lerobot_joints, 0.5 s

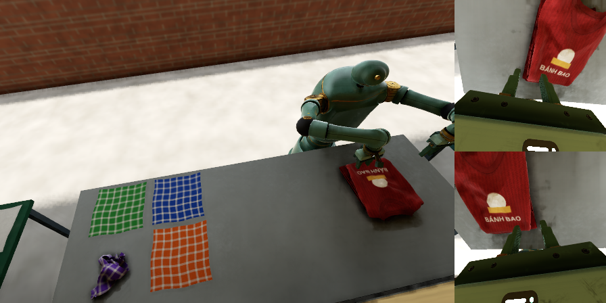R joints 128 40 -95 96 -102 111 19, 523 -167 1036, -1 15 -99, 2 -99 -15, 40. L joints 108 36 -67 92 151 -136 112, 538 168 1039, 0 -17 -99, 3 -99 17, 40. Torso joints 213. Base. Camera 1000 -913 1955, -61 10 -78, 21 98 -4
{"right_j1.pos": 127.9, "right_j2.pos": 40.2, "right_j3.pos": -95.3, "right_j4.pos": 95.9, "right_j5.pos": -101.5, "right_j6.pos": 110.8, "right_j7.pos": 19.5, "right_grip.pos": 36, "left_j1.pos": 108.0, "left_j2.pos": 36.3, "left_j3.pos": -66.9, "left_j4.pos": 92.2, "left_j5.pos": 151.1, "left_j6.pos": -136.4, "left_j7.pos": 112.3, "left_grip.pos": 36, "t1.pos": 212.9, "forward.pos": 0.0, "left.pos": 0.0, "turn_left.pos": 0.0}

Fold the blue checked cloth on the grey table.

{"right_j1.pos": 127.9, "right_j2.pos": 40.3, "right_j3.pos": -95.3, "right_j4.pos": 96.0, "right_j5.pos": -101.5, "right_j6.pos": 110.8, "right_j7.pos": 19.5, "right_grip.pos": 36, "left_j1.pos": 108.0, "left_j2.pos": 36.3, "left_j3.pos": -66.9, "left_j4.pos": 92.2, "left_j5.pos": 151.1, "left_j6.pos": -136.4, "left_j7.pos": 112.4, "left_grip.pos": 36, "t1.pos": 212.9, "forward.pos": -9.9, "left.pos": -31.8, "turn_left.pos": 0.7}
